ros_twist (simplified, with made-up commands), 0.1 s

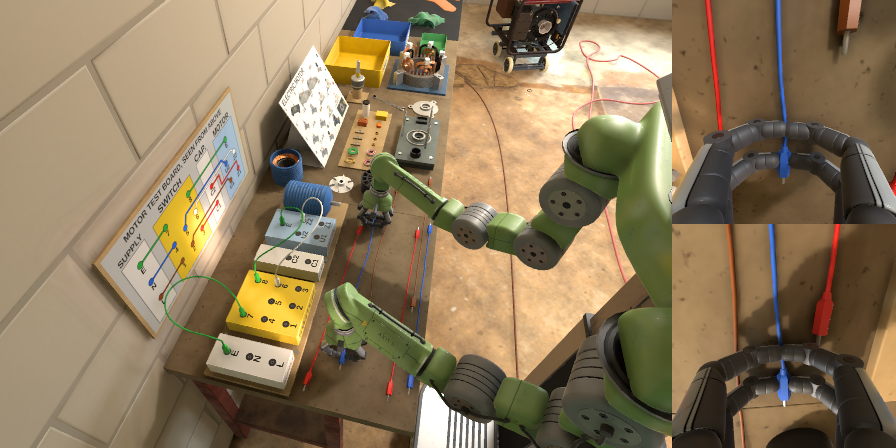R 509 -428 -3, 7 0 -100, 100 2 7, 0, tips 18 -7 129, 18 3 129, -18 12 128, -18 -12 128. L 499 34 -3, 0 0 -100, -100 -2 0, 0, tips 18 6 128, 18 -4 129, -18 -11 128, -18 12 128. Base. Camera 400 466 1042, 17 -63 -76, -97 -24 -1

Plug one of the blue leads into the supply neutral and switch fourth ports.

right_twist: {linear: {x: 0.000, y: 0.000, z: 0.000}, angular: {x: 0.00, y: 0.00, z: 0.00}}
right_gripper: {position: 0.000}
right_thumb: {thumb_x: 0.000, thumb_y: 0.000, thumb_z: 0.000}
right_index: {index_x: 0.000, index_y: 0.000, index_z: 0.000}
right_middle: {middle_x: 0.000, middle_y: 0.000, middle_z: 0.000}
right_ring: {ring_x: 0.000, ring_y: 0.000, ring_z: 0.000}
left_twist: {linear: {x: 0.000, y: 0.000, z: 0.000}, angular: {x: 0.00, y: 0.00, z: 0.00}}
left_gripper: {position: 0.000}
left_thumb: {thumb_x: 0.000, thumb_y: 0.000, thumb_z: 0.000}
left_index: {index_x: 0.000, index_y: 0.000, index_z: 0.000}
left_middle: {middle_x: 0.000, middle_y: 0.000, middle_z: 0.000}
left_ring: {ring_x: 0.000, ring_y: 0.000, ring_z: 0.000}
cmd_vel: {linear: {x: 0.000, y: 0.000}, angular: {z: 0.00}}
